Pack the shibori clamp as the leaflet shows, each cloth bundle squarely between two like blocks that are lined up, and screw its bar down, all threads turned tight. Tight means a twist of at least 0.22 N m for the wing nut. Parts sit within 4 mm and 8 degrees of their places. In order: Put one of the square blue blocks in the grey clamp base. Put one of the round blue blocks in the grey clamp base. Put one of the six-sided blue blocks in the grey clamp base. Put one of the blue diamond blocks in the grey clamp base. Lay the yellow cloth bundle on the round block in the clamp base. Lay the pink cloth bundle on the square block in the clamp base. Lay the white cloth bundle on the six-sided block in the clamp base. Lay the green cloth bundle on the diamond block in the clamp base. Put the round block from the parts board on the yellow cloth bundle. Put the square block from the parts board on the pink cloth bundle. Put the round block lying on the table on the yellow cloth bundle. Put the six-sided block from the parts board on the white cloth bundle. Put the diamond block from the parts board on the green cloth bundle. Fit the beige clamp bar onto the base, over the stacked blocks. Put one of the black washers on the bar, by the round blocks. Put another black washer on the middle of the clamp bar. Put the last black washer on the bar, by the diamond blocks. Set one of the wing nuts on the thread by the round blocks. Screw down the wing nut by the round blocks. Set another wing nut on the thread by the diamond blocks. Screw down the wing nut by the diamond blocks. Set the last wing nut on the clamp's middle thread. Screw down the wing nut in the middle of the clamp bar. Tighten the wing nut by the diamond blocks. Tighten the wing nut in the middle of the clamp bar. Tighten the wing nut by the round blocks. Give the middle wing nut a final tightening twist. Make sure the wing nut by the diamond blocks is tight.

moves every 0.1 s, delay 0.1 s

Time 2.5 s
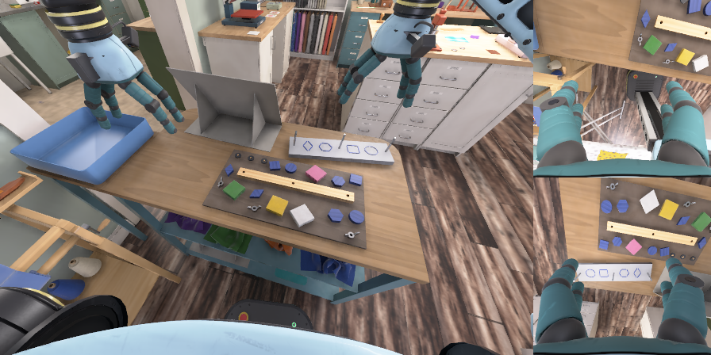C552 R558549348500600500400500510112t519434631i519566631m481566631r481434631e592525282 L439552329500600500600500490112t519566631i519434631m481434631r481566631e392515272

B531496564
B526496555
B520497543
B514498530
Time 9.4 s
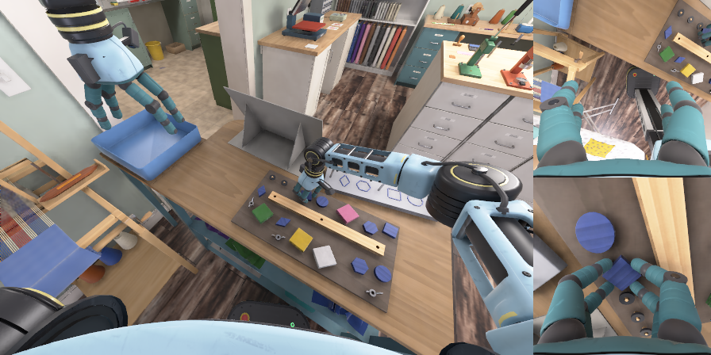C552 R538646348500600500420500440023t519480631i519519631m481519631r481480631e584564293 L439552329500600500600500490112t519566631i519434631m481434631r481566631e391515271

Ri500475488
R501498499m500477489
R504489498m500479490
R509479498
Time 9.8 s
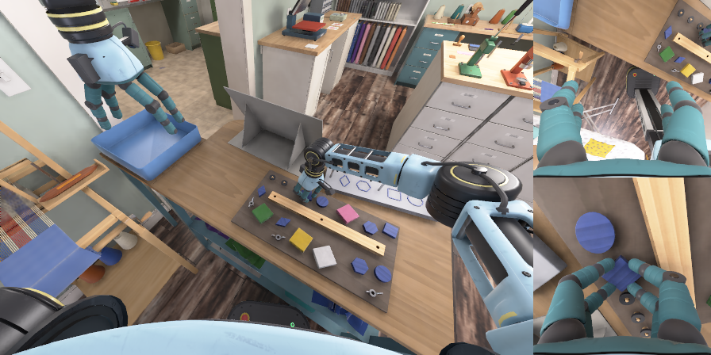C552 R538647348500600500420500440017t520483629i519516630m481514629r481483630e584564293 L439552329500600500600500490112t519566631i519434631m481434631r481566631e391515271

R525477495500501501500
R542480492500502501500
R559485484500504500500
R570488478500505500500
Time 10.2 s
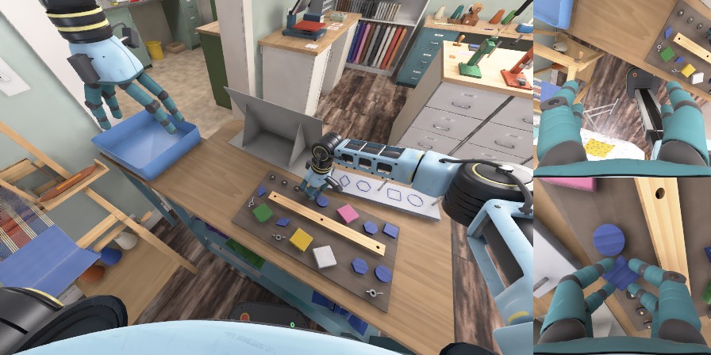C552 R544641347500600500419500441017t520483629i519516630m481515629r481483630e591561291 L439552329500600500600500490112t519566631i519434631m481434631r481566631e392515271

R576491472499506500500
R578494469499507500500
R579496469499507500500
R580496471499507500500
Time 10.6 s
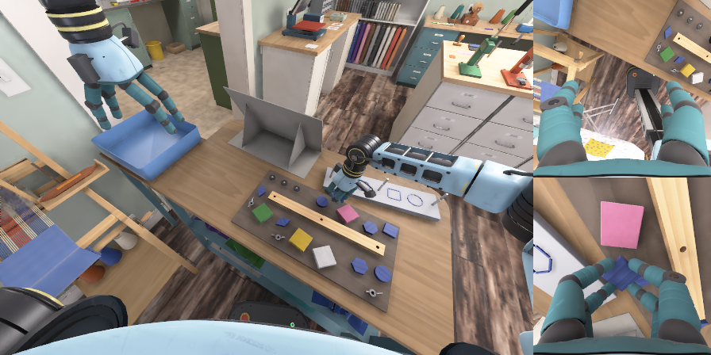C552 R566637340500600501416500446017t520483629i519516630m481515629r481483630e608558279 L439552329500600500600500490112t519566631i519434631m481434631r481566631e391515271

R581496479499508500500
R582497488499508499500
R580497504500507499500e510496484
R576497517500507499500
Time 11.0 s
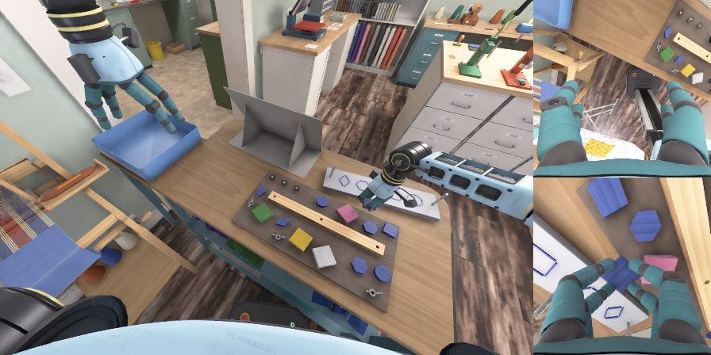C552 R589636333499600500412499452017t520483629i519516630m481515629r481483630e619556265 L439552329500600500600500490112t519566631i519434631m481434631r481566631e391515271

R566496530500506499500
R554497536500505499500
R539502534
R526506528500502499500
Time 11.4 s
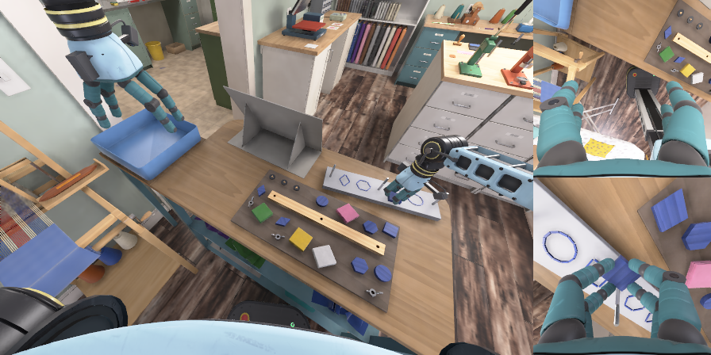C552 R614635341499600500409499459017t520483629i519516630m481515629r481483630e617556268 L439551329500600500600500490112t519566631i519434631m481434631r481566631e391515271

R514506518
R506504509501501499500
hold
R500500501
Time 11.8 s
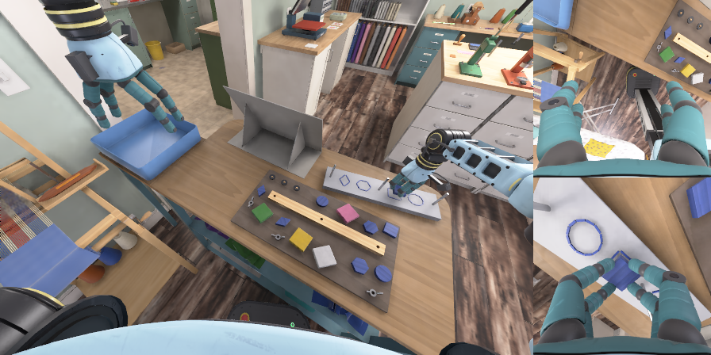C552 R621637348499600499408499461017t520483629i519516630m481515629r481483630e611559275 L439551329500600500600500490112t519566631i519434631m481434631r481566631e391515271

hold
Rt498513495i501476488m501479490r501525488
Ri501476488m501479490r501525488
R499502499i501476488m501479490r501525488
R499507499500499499500i501476488m501478490r501525488
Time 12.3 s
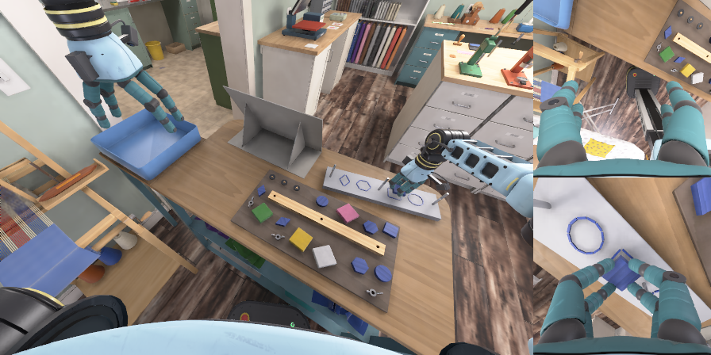C552 R621637349500600500408500461017t519483629i519516630m481515629r481483630e610559276 L439551329500600500600500490112t519566631i519434631m481434631r481566631e391515271

R498511499i501476488m501478490r501524488
R499512499i501476488m501478490r501524488
R499510499i501476488m501478490r501525488
R499507499i501476488m502478490r501525488
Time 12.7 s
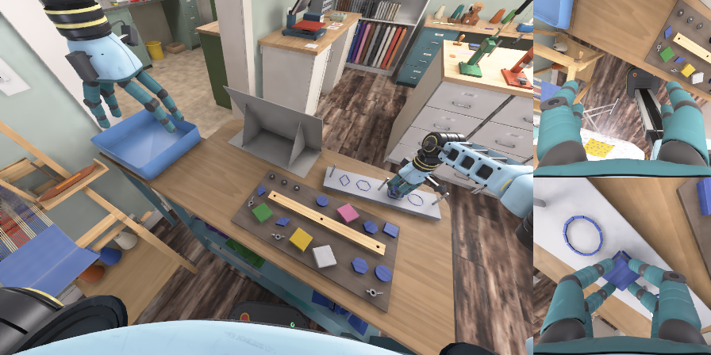C552 R621640349500600500408500461017t519483629i519516630m481515629r481483630e610560276 L439551329500600500600500490112t519566631i519434631m481434631r481566631e391515271

R499504499t499507498i501487495m501488496r501513495
Rt500499500i500499500m500499500r500499500
Rt500498500i500502500m500502500r500498500
Rt500496500i500504500m500504500r500496500
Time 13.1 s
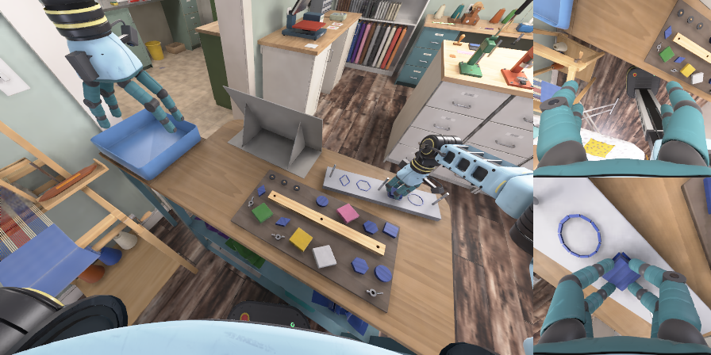C552 R621642349500600500408500461018t519482629i519516630m481516630r481483630e609561277 L439551329500600500600500490112t519566631i519434631m481434631r481566631e391515271

hold
hold
hold
Ri500502500m500503500r500498500
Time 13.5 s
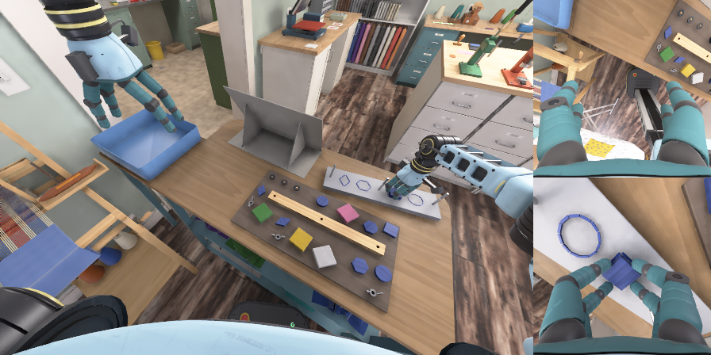C552 R621642349500600500408500461026t519478630i519520630m481519630r481479630e609562277 L439551329500600500600500490112t519566631i519434631m481434631r481566631e391515271

Rt500498501i500503501m500504501r500498501
Ri500504501m500504501r500497501
Rt499498501m500503501
hold
Rt499499500
Rm500501500
Rt500499500
hold
R499499498
R498500498
hold
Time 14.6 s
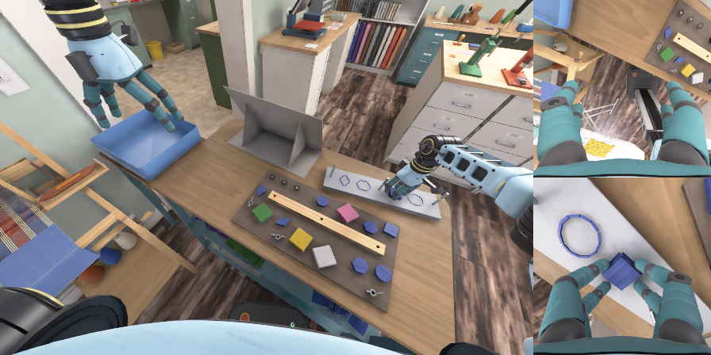C552 R621642349500600500408500461033t518475631i519524631m481525631r481476631e609562277 L439551329500600500600500490112t519566631i519434631m481434631r481566631e391515271

hold
hold
R498489496500499500500
R495480492500498500500
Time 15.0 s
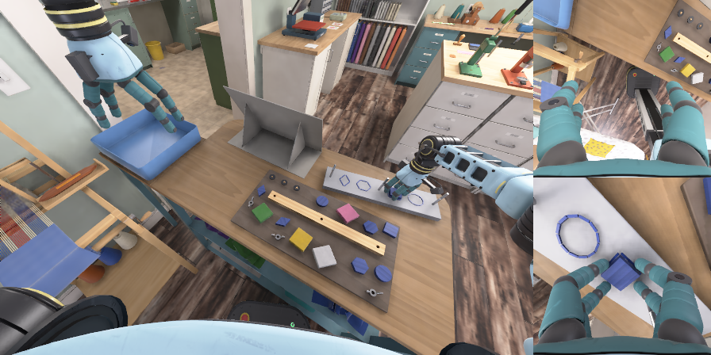C552 R620642349500600500408500461033t518475631i519524631m481525631r481476631e609562277 L439551329500600500600500490112t519566631i519434631m481434631r481566631e391515271

R488478478500496500500
R481484463500493500500t500496500i500505500m500504500r500495500
R472492446500490501500
R466497436500487501500i500504500m500504500r500496500
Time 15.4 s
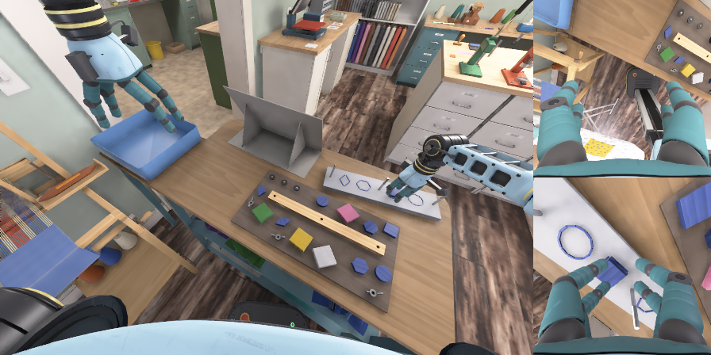C552 R617637341501600500410501456037t518473631i519526631m481526631r481474631e615557270 L439551329500600500600500490112t519566631i519434631m481434631r481566631e391515271

R462500430500484501500
R461501427499482501500
R460502426499481501500
R460502425499480501500
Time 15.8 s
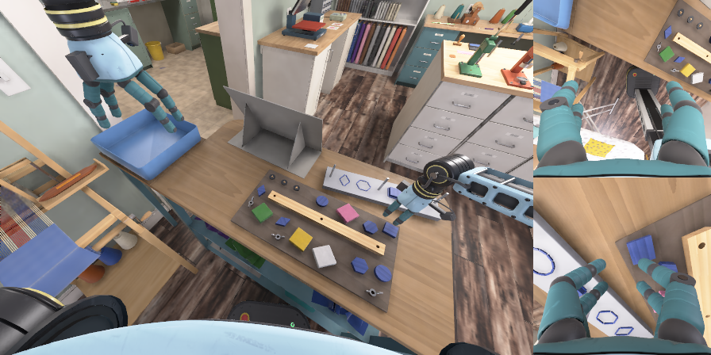C552 R607636323501600501418502443041t518471631i519529631m481529631r481471631e624555253 L439551329500600500600500490112t519566631i519434631m481434631r481566631e391515271

R460502426499481501500
R461502428499482501500
R464503433498484501500
R468503441498487501500
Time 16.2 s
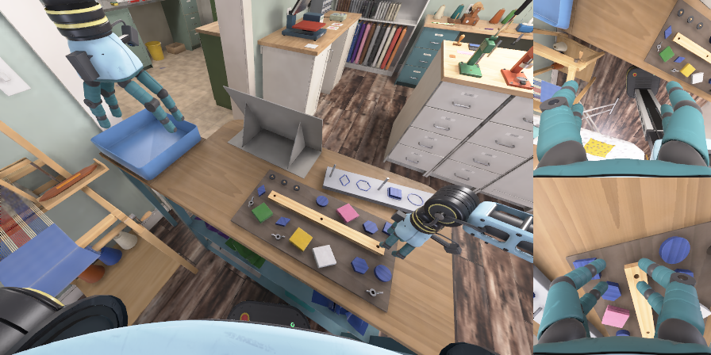C552 R594637297501600501433502426042t518471631i519529631m481529631r481471631e628554236 L439551329500600500600500490112t519566631i519434631m481434631r481566631e391515272

R473503451499490501500
R479502462499493501500
R486501475
hold
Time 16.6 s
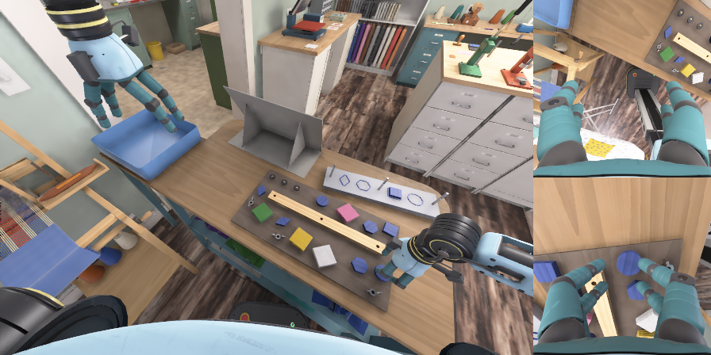C552 R586638284501600501441501419042t518471631i519529631m481529631r481471631e628553227 L439551329500600500600500490112t519566631i519434631m481434631r481566631e392515272

hold
hold
hold
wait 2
R501508499
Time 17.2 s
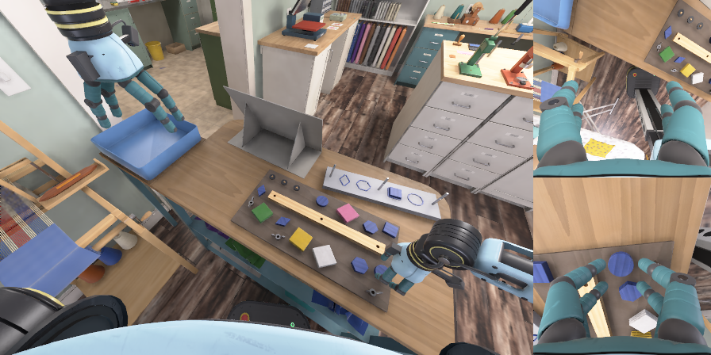C552 R584638280500600500442500419042t518471631i519529631m481529631r481471631e628553225 L439551329500600500600500490112t519566631i519434631m481434631r481566631e391515272

R502516499
R502520499
R501519500t500505500i500494500m500494500r500506500
R500514499t500501500i500497499m500497499r500503499
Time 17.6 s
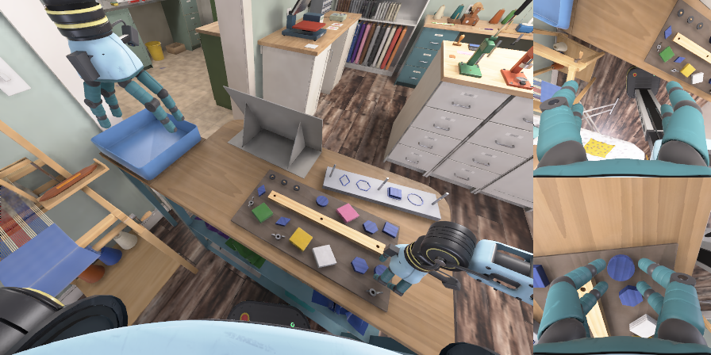C552 R585642280500600500442500418042t518471631i519529631m481529631r481471631e628554227 L439551329500600500600500490112t519566631i519434631m481434631r481566631e391515272

R500509499t500508499i500487497m500487497r500513497
R500504499t500504500i500495500m500495500r500505500
hold
Ri500497500m500498500r500503500
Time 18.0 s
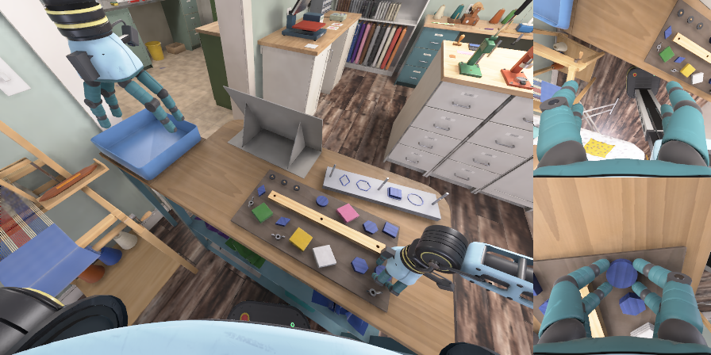C552 R585646280500600500442500419028t518477630i519522630m481521630r481478630e628555229 L439551329500600500600500490112t519566631i519434631m481434631r481566631e391515272

Rt500509497i500485495m500486495r500515495
Rt500516494i500475489m500475489r500525489
Rt500517493i500473488m500474488r500526488
Rm500477490
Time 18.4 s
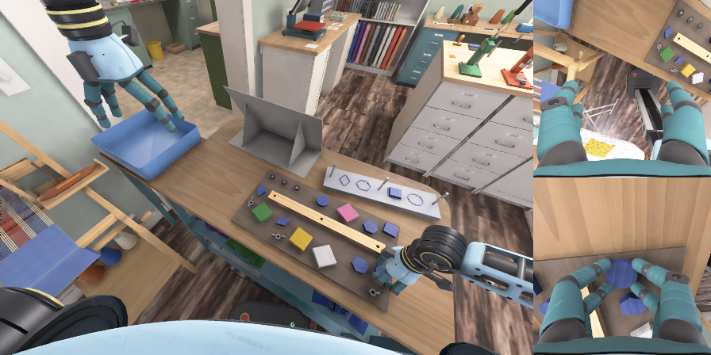C552 R585646280500600500442500419024t519479630i519520630m481519630r481480630e628555229 L439551329500600500600500490112t519566631i519434631m481434631r481566631e391515272

R500498499t500514495i500475489
R501489501
R505479506
R516477518
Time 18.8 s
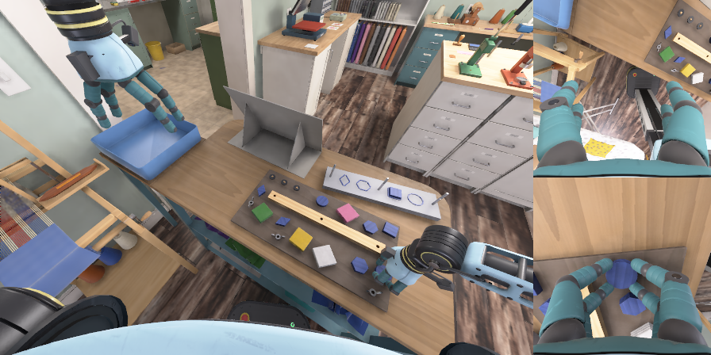C552 R585646280500600500442500419022t520481629i519519630m481518629r481481630e628554229 L439551329500600500600500490112t519566631i519434631m481434631r481566631e391515272

R528481532
R540486546
R548489556
R553492561e500500534
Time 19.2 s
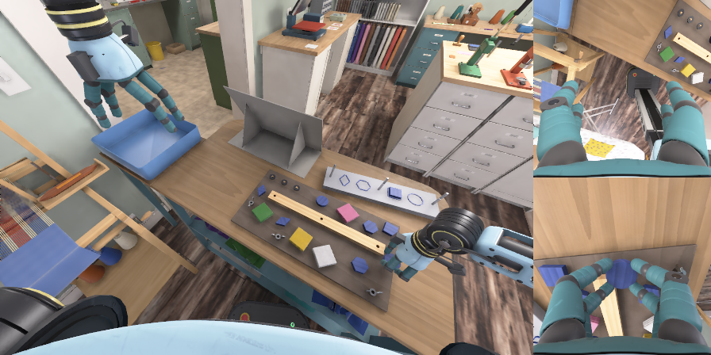C551 R592639289500600500442500418022t520481629i519519630m481518629r481481630e628554229 L439551329500600500600500490112t519566631i519434631m481434631r481566631e392515272

R555495564e498497541
R556497564e494498546
R556497564
R556498564
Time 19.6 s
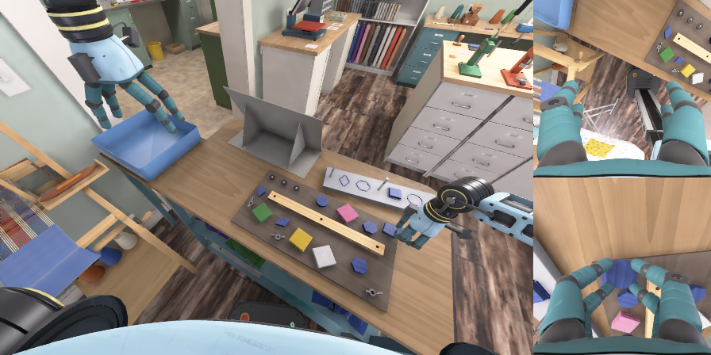C552 R609638309499600499442499418022t520481629i519519630m481518629r481481630e627554241 L439552329500600500600500490112t519566631i519434631m481434631r481566631e391515271

R554498563
R550499558
R545499552
R537499542
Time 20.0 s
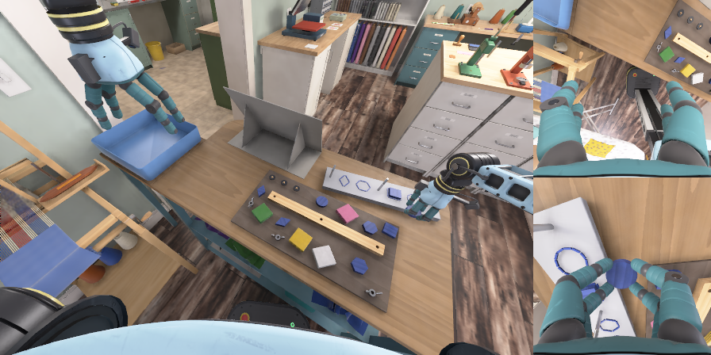C552 R624638327499600499442498418022t520481629i519519630m481518629r481481630e622556258 L439552329500600500600500490112t519566631i519434631m481434631r481566631e391515271

R528500533
R518500520t498513496i501475488m501478490r501525488
Ri501475488m501478490r501525488
Ri501475488m501478490r501525488
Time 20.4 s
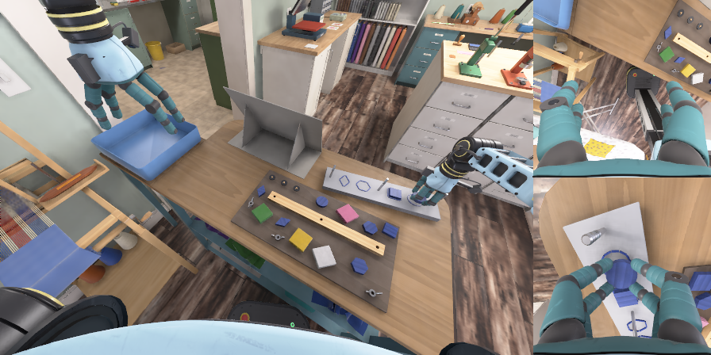C552 R636638341498600499442499418022t520481629i519519630m481518629r481481630e613560272 L439552329500600500600500490112t519566631i519434631m481434631r481566631e391515271

Ri501475489m501478491r501525489
Ri501475488m501478490r501525488
R499499499i501475488m502478490r501525488
R499502499i502475489m502478490r502525489
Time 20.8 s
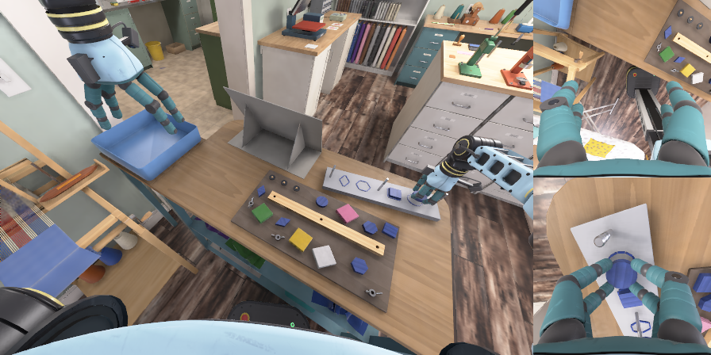C552 R638638342500600500442500418022t519480629i519519630m481518629r481481630e612560273 L439552329500600500600500490112t519566631i519434631m481434631r481566631e391515271

R499507499i502475489m502478490r502525489
R500511499i502475489m502478490r502525489
R500512498i502475489m502478490r502525489
R500510499i502475488m502478490r502525488
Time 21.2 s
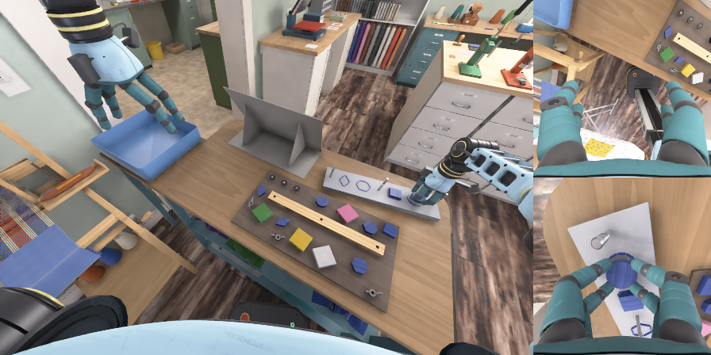C552 R638640342500600500442500418022t519480629i519519630m481518629r481481630e612561274 L439552329500600500600500490112t519566631i519434631m481434631r481566631e391515271

R499507499i502475488m502478490r502525488
R499504499t499507498i501487495m501488496r501513495
Rt500501500i500500501m500499500r500500501
Rt500498500i500502500m500502500r500498500
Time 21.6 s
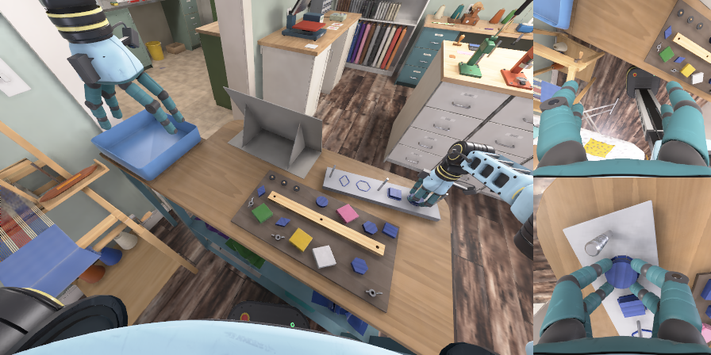C552 R638643343500600500442500419023t519480630i519519630m481518630r481480630e610563275 L439552329500600500600500490112t519566631i519434631m481434631r481566631e391515271

Rt500497500i500503500m500503500r500497500
hold
hold
hold
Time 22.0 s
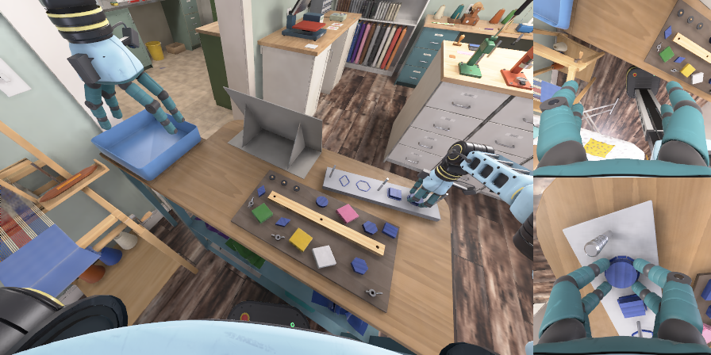C552 R638643343500600500442500418030t519476630i519523630m481522630r481476630e610563275 L439552329500600500600500490112t519566631i519434631m481434631r481566631e391515271

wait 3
R497489497500499500500t500501500i500499500m500499500r500501500
R493480493500498500500
R481479484500495500500
R468484472500492500500t500498500i500502500m500502500r500498500
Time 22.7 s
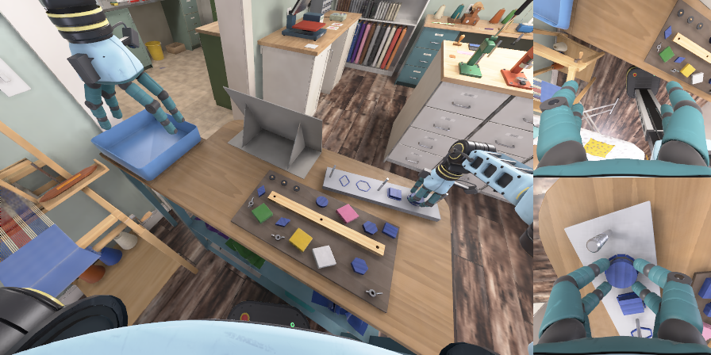C552 R637641342500600500443500418030t519477630i519522630m481521630r481477630e612561273 L439552329500600500600500490112t519566631i519434631m481434631r481566631e391515271

R455492461500488500500t500497500i500503500m500503500
R445497453500484500500
R439499449500481501500i500503500m500504500r500498500
R437500448499478501500t499498501i500503501m500504501r500497501
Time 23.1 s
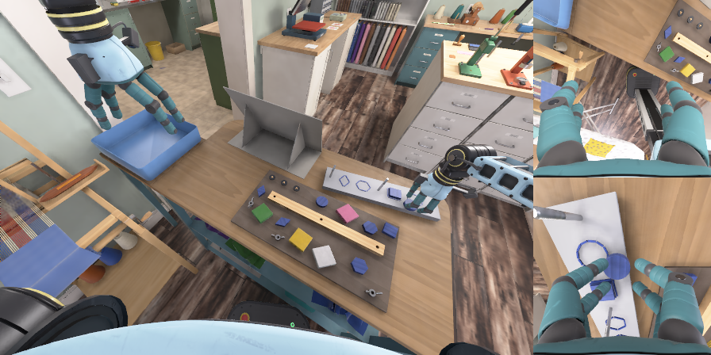C552 R628637334501600500450501413033t519475630i519524630m481523630r481475630e622556259 L439552329500600500600500490112t519566631i519434631m481434631r481566631e391515271

R436501447499477501500
R437501447499476501500i500502501m500503501
R437501447499476502500t500499500
R437501447499476502500i500501500r500499500
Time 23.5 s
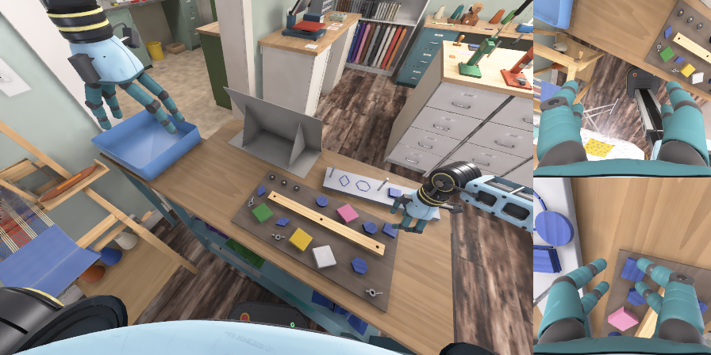C552 R606638316502600501475501403039t518472631i519527631m481527631r481473631e626555247 L439552329500600500600500490112t519566631i519434631m481434631r481566631e391515271

R437502448499477501500
R438503448499478501500
R443503452499481501500
R449503457499484501500e500500505
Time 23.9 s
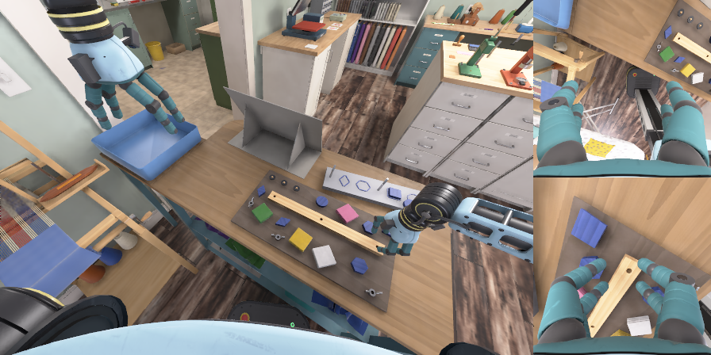C552 R587638300501600501500501400040t519472631i519528631m481528631r481472631e627555241 L439552329500600500600500490112t519566631i519434631m481434631r481566631e391515272

R458503465499488501500e498502509
R467502472499492501500e498503509
R479502482499495501500e499502507
hold
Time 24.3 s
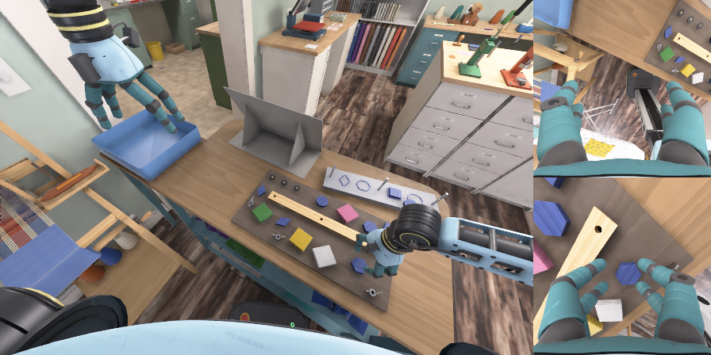C552 R573639288501600501515501401040t519472631i519528631m481528631r481472631e627556243 L439552329500600500600500490112t519566631i519434631m481434631r481566631e391515272

R496500496
hold
hold
hold
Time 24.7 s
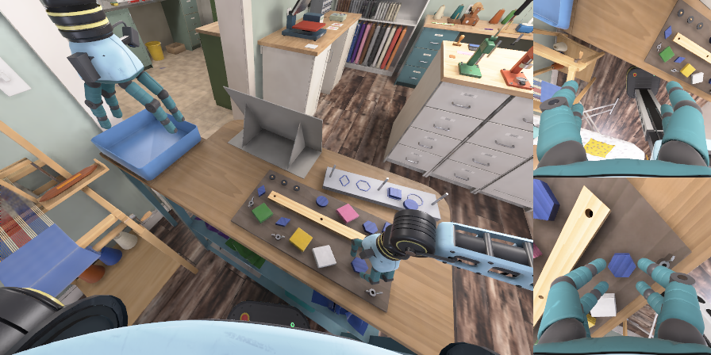C552 R570639285500600500517500402040t519472631i519528631m481528631r481472631e627556244 L439552329500600500600500490112t519566631i519434631m481434631r481566631e391515272

R500507499
R500514499
R500519499
R500518499t500504500i500495500m500495500r500505500
R500514499
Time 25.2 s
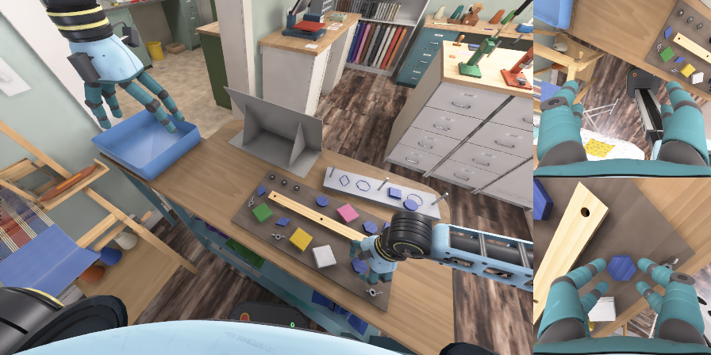C552 R570643285500600500517500401040t519472631i519528631m481528631r481472631e627557245 L439552329500600500600500490112t519566631i519434631m481434631r481566631e391515272

R500509499t500504500i500495500m500495500r500505500
Rt500504500i500495500m500495500r500505500
Rt500504500i500496500m500496500r500505500
Rt500502500i500499500m500499500r500501500
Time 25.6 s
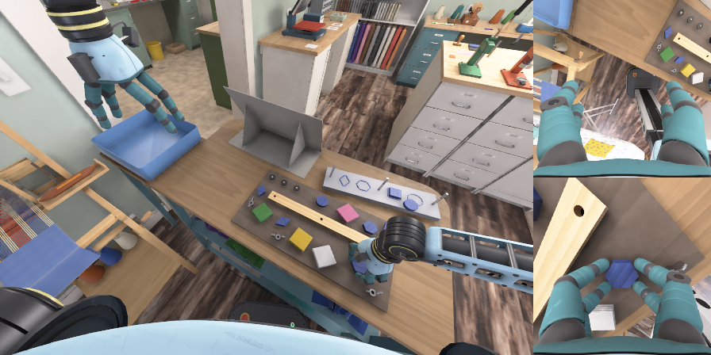C552 R570646285500600500517500401030t519476631i519523631m481523631r481477631e626558246 L439552329500600500600500490112t519566631i519434631m481434631r481566631e391515271

Rt500504499i500492498m500492498r500508498
Rt500511496i500481493m500481493r500519493
Rt500518493i500472487m500471487r500529487
R500494500t500516494i500474488m500474488r500526488
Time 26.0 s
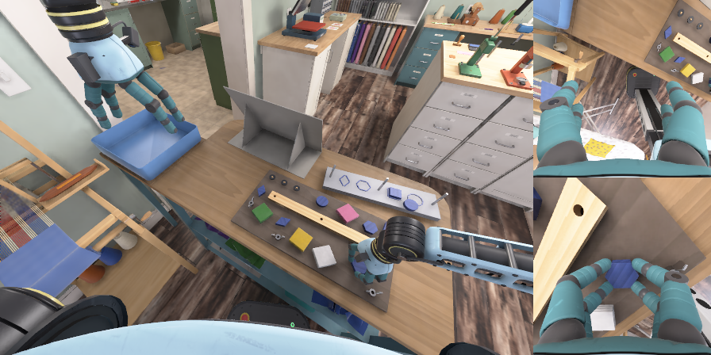C552 R570646285500600500517500401024t519479630i519520631m481519631r481480631e626558246 L439552329500600500600500490112t519566631i519434631m481434631r481566631e391515272

R501484502i500476489m500476489
R505477513t499514495i500477490m500477490r500524489
R510477529t499513495i500478490m500478490
R517481546i500478491r500523490
